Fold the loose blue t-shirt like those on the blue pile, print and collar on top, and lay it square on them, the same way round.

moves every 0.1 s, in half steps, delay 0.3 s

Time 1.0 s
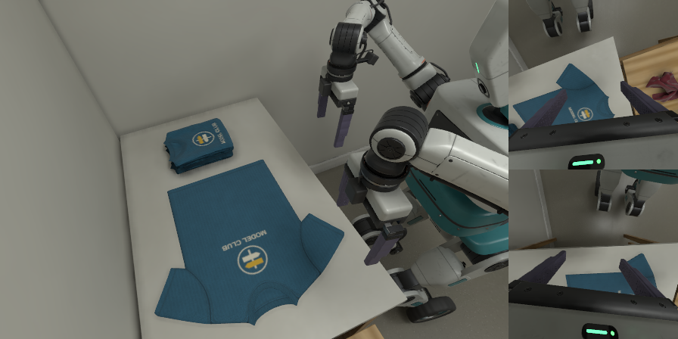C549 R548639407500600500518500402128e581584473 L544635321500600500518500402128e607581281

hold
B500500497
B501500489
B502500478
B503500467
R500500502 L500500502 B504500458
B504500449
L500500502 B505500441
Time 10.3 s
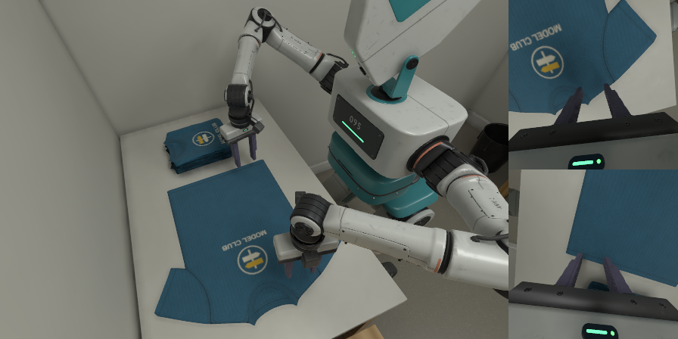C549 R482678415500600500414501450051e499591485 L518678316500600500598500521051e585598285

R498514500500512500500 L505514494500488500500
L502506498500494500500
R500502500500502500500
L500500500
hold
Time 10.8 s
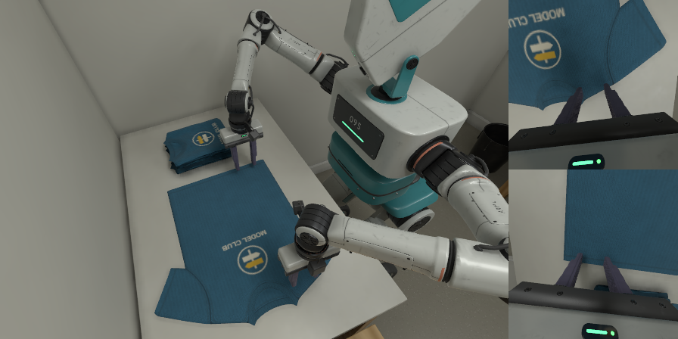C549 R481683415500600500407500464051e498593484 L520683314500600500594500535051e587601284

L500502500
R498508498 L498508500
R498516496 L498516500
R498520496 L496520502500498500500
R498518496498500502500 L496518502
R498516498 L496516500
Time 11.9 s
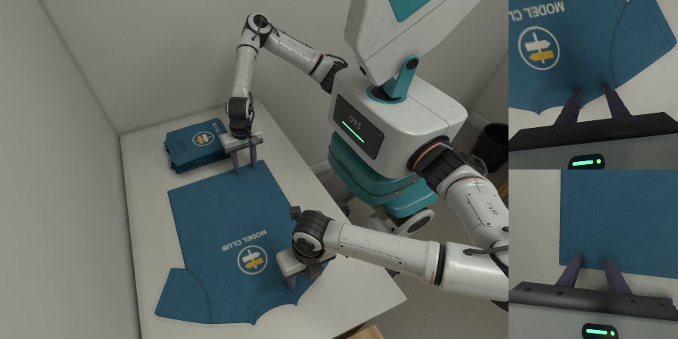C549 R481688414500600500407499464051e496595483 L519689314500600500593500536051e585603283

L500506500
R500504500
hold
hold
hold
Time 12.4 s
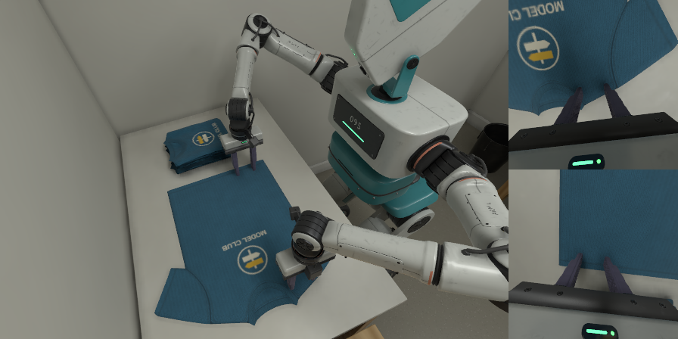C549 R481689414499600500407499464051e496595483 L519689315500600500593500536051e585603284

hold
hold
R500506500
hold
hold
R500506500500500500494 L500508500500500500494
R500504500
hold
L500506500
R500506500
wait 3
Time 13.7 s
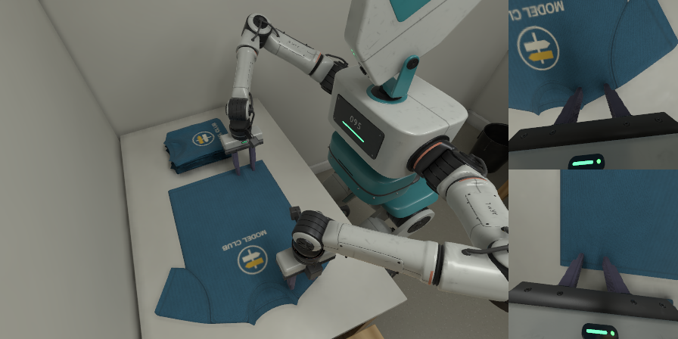C549 R481689414499600500407499464045e496595483 L519689315500600500593500536051e585603284

R500506500500500500495 L500508500500500498495
hold
hold
hold
R500506502500500500494 L502506500500500500495
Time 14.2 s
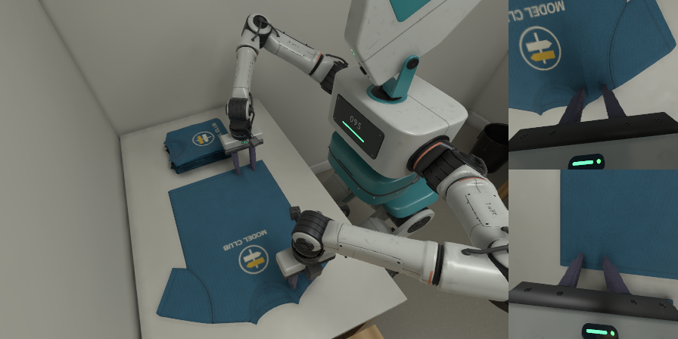C549 R481689414499600500407499464045e496595483 L519689315500600500593500536040e584603284

hold
hold
hold
R498506500500500500495 L502508500500500498494
hold
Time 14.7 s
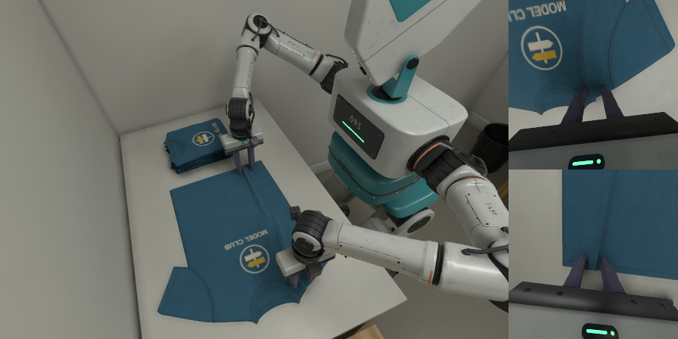C549 R481689414499600499407499464035e496595483 L519689315500600500593501536035e585603284

hold
L502506498
R500506502502500500495 L502506498500500498495
hold
L500508500
L500508500500500500500
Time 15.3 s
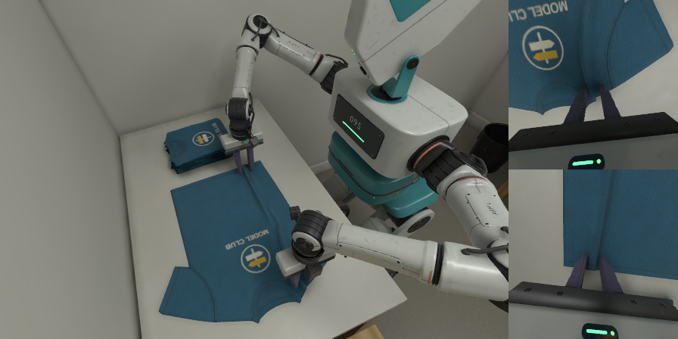C549 R481689414500600499407499464030e496595483 L519689315500600500593500536029e585603284

R500506500500500500495 L502508500500500500495
hold
hold
hold
R500506502500500498494 L502508500500500498495
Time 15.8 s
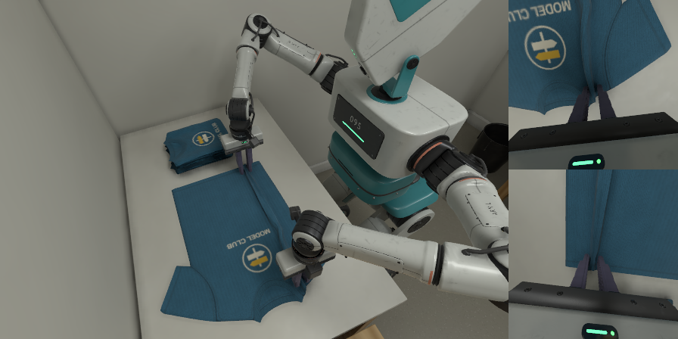C549 R481689414499600500407499464020e496595482 L519689315500600500593501536020e585603284

hold
hold
hold
R500506500500500500496 L502508498500500498495
hold
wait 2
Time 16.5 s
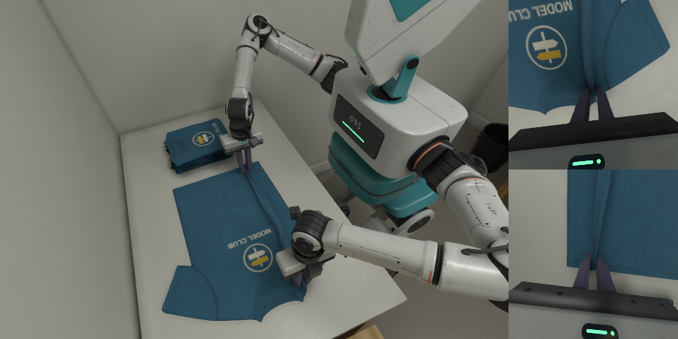C549 R481689414500600499407500464014e496595483 L519689315500600500593500536015e585603284

R500504502500500500496 L502508500500500500497
L502508500500500500497
R500506500
hold
hold
hold
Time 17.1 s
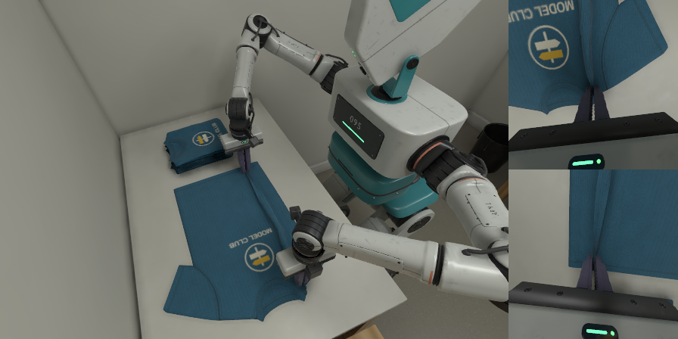C549 R481689414500600499407499464006e496595483 L519689315499600500593501536006e585603283

R500504502
hold
hold
hold
R500506500
hold
hold
hold
R500504502
hold
hold
R500506500
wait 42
R500500500 L502506498
R500490500e498486498 L502496498e496488500
R498476500e498470498 L500480500e496472500
R500460500e500460498 L500462500500500500495e498460502
R500450502e502458500 L500450500e502456502
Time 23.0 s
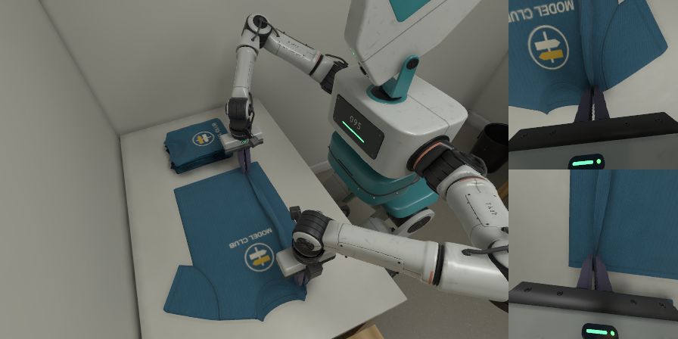C549 R481688414500600499407500464006e496595483 L519689315500600500593500536005e585603283

R500450500e502458500 L500450500e502458500
R500458500e500460498 L500458500e500460500
R500464500e498462498 L500462500e498462500
R500462500e498460498 L500460500e498460500
R500458500e500458498 L500458500e500458500
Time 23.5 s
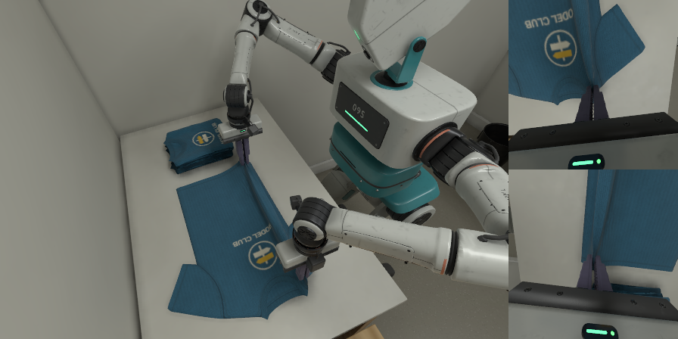C549 R481676414500600499407499464006e496585483 L519677315500600500593500536004e585593284

R500460500e500460498 L500460500e500460500
R500462500e500462498 L500462500e498460500
R500462500e498462498 L500462500e498460500
R500468500e496462498 L500468500e498462500
R500480502e496472496 L500482500e496472500
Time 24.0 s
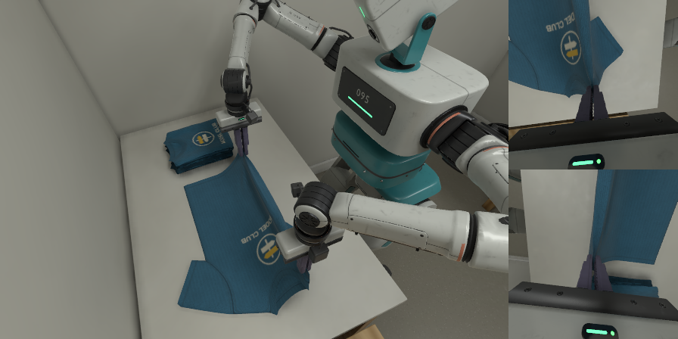C549 R481665414500600499407499464006e496573483 L519666315500600500593500536004e585581284

hold
R500500500
hold
hold
hold
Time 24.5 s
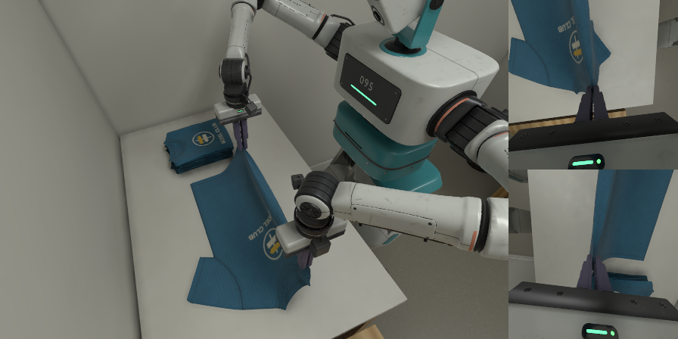C549 R481659414500600499407500464006e496565483 L519660315500600500593500536004e584573283

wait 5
L502498500
R502494500 L502492498
R506486501500502500500 L502486498500502500500e506506497
R508480499500502502500 L502482498e509510493
R510478499 L502478498500502502500e511508493
R510476499502502502500 L502476496
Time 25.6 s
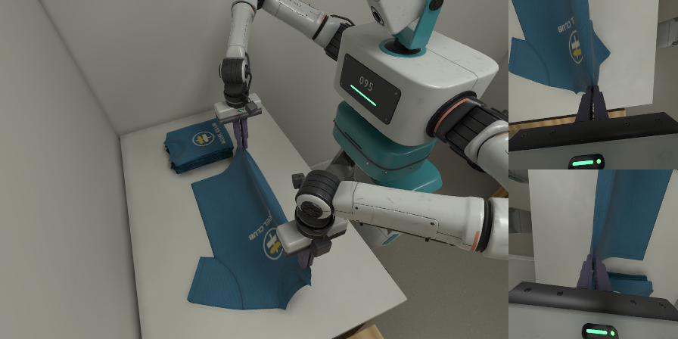C549 R481659414500600499407499464006e496565483 L519660315500600500593500536004e585573283

R510474499 L504474496498502502500
R512472499500502502500 L504470498
R512470501498502502500 L504468496500502502500
R514466500498502502500 L504464496500504504500
R514464498500504504500 L504464496
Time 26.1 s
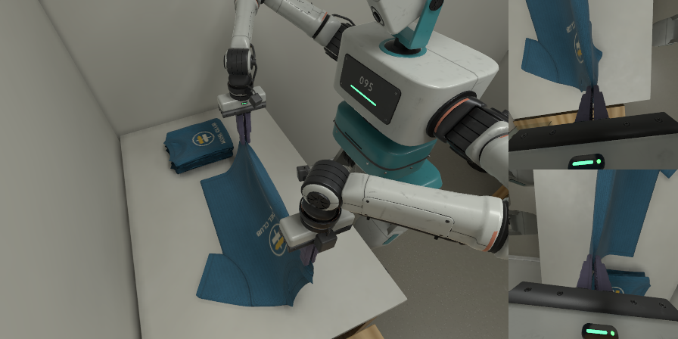C549 R484652413498600500406498466006e498562484 L520652314498600499594502534004e588574282

R514462500 L504462496498502504500
R516460500500502502500 L504462496498504504500
R516460500500504502500 L504460496
R516460500500504504500e520476504 L507458495500502502500
R516458498500504504500e522476504 L507456495500504504500
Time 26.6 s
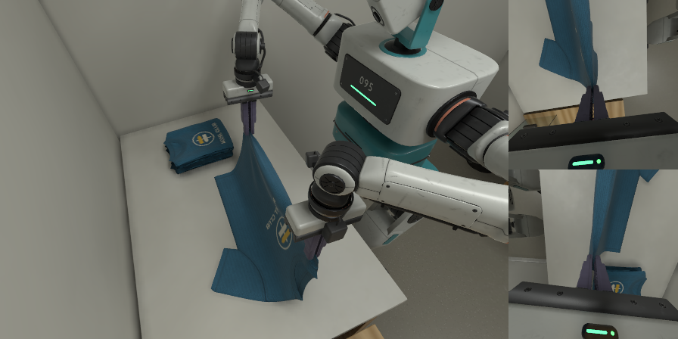C549 R488642413495600498405495468006e502558486 L521642313495600498595506532004e592572282

R518456498500504504500e519480506 L507456495500504504500e518486504
R518456500e517482506 L504456496498504504500
R516456500500502502500 L504456496498504504500
R516456498500504504500 L505456494500504504500
R518458498500504504500 L507456495500502504500
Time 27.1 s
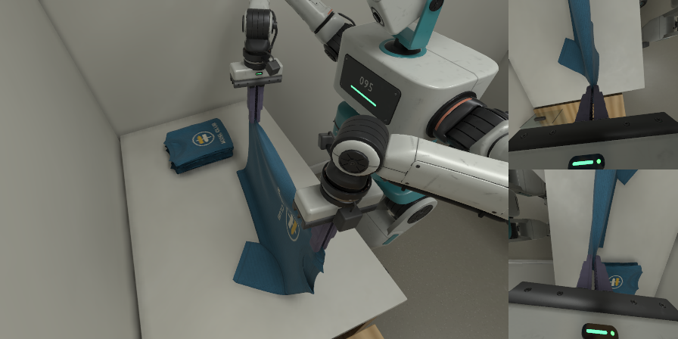C549 R493630413491600498404491472006e507552488 L523630311491600498595509529004e597569282

R518456498500504504500 L506456497498502504500
R516456500500504504500 L504456496498504504500e511482507
R516458500 L505456494500504502500e513480510
R516460500500502502500 L505458494500504502500e511484507
R516460500498504504500 L504460496498504504500
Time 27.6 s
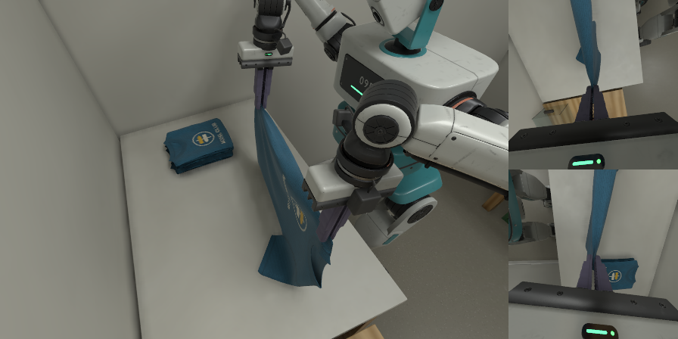C549 R497618413487599498404487475006e512547489 L524618310487599497596513525004e600567283

R516460500498504504500 L504460496498504504500
R514462500500502504500 L506460497500502504500
R514464498500502502500 L504464496500502504500
R514466500500504502500e502496496 L504466496
R512468499e500498496 L504468496498502502500
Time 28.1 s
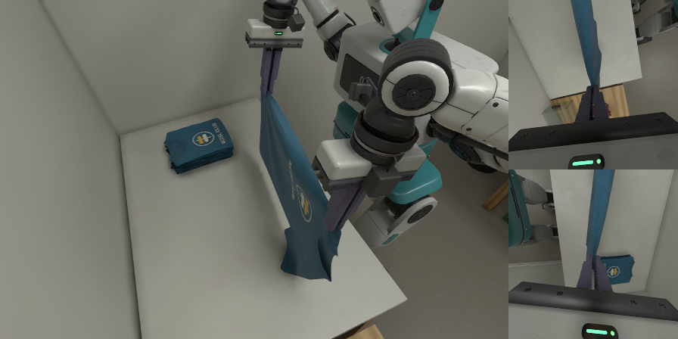C549 R502606413484599497404484478006e517543490 L526606309484599496596516522004e603563285

R510470499500502502500 L502470496498504504500
R510472499500502504500 L502472496
R510476499 L504474496500502502500
R508478501500502502500 L502478498500502502500
R508482501 L502480498
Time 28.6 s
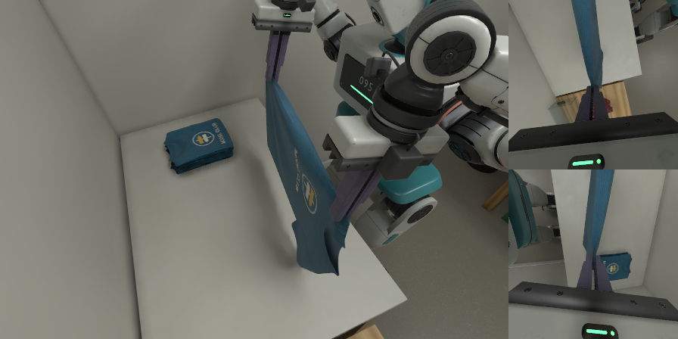C549 R505597412482598497404481480006e519541489 L527597308481598496596519519004e604561286

R506486499500502502500 L502484498
R502492500 L500492500
R500496500 L500498500500500502500
hold
hold
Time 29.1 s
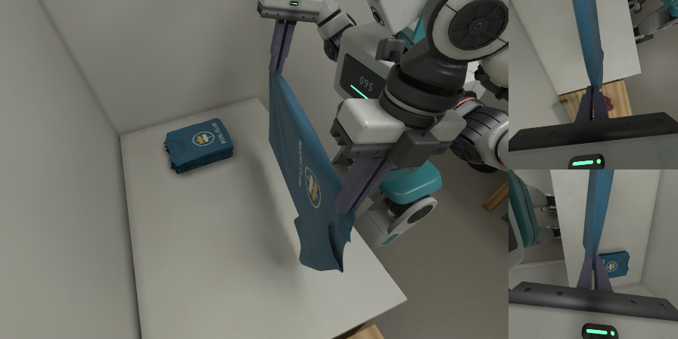C549 R507592412479598496404479482006e521539488 L528592308480598496596520518004e604559287

hold
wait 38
R500502500 L498500500
R496508502 L494506499
R492514501 L490514497500502502500
R488516499498500502500 L486518496
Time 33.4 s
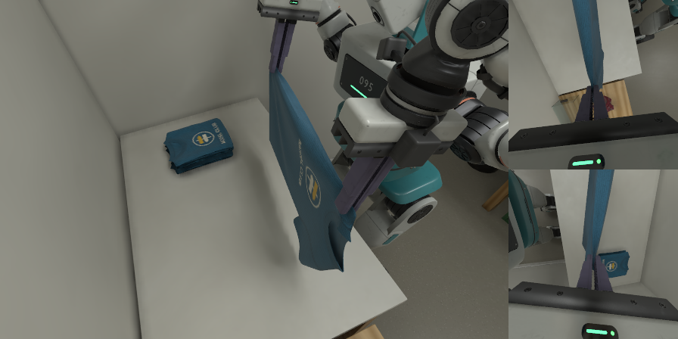C549 R507592412479598497404479482006e521539488 L528592308480598496596521519004e604559287

R486518496 L484520496500500502500
R482522498500500502500 L482522498500500504500
R478524497500500504500 L480524496e500502498
R476526495 L479526494500500504500
R474528495500500504500 L474526495
